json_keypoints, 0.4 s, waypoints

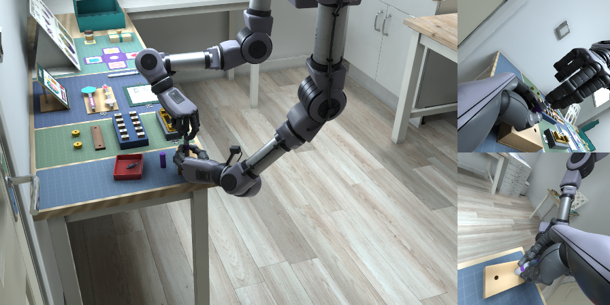R 299 -86 122, 0 0 -100, -71 71 0, 14, tips 15 32 124, 22 61 125, 5 62 125, -11 40 66, -27 38 59. L 298 -77 75, 14 -99 0, -99 -14 0, 9, tips 15 -35 124, 21 -59 126, 5 -59 125, -12 -43 55, -28 -40 51. Base. Camera 444 1184 854, -18 -83 -53, -98 21 1
{"right": {"points": [299.3, -85.6, 241.6, 311.1, -97.6, 121.5, 286.8, -73.4, 121.6], "thumb": [15.3, 32.2, 124.1], "index": [21.7, 61.2, 124.8], "middle": [5.0, 61.8, 125.4], "ring": [-11.3, 40.4, 65.6], "little": [-27.1, 37.6, 59.1]}, "left": {"points": [281.9, 41.4, 74.2, 283.7, -79.5, 74.7, 312.9, -75.5, 74.7], "thumb": [15.1, -34.6, 124.2], "index": [21.5, -59.1, 125.5], "middle": [5.0, -59.2, 124.9], "ring": [-11.8, -43.0, 55.4], "little": [-27.7, -39.8, 50.5]}, "base": [0.0, 0.0, 0.000]}

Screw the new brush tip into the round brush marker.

{"right": {"points": [299.2, -85.5, 241.5, 307.8, -94.4, 121.5, 290.0, -76.5, 121.6], "thumb": [15.4, 38.3, 124.4], "index": [21.7, 56.8, 125.2], "middle": [5.0, 59.2, 125.7], "ring": [-11.4, 40.4, 65.7], "little": [-27.1, 37.8, 58.9]}, "left": {"points": [281.8, 41.3, 73.6, 288.3, -78.9, 73.9, 308.1, -76.2, 73.9], "thumb": [17.3, -60.7, 113.3], "index": [20.5, -44.5, 120.1], "middle": [5.0, -47.4, 119.9], "ring": [-11.6, -42.6, 55.7], "little": [-27.5, -39.9, 50.5]}}
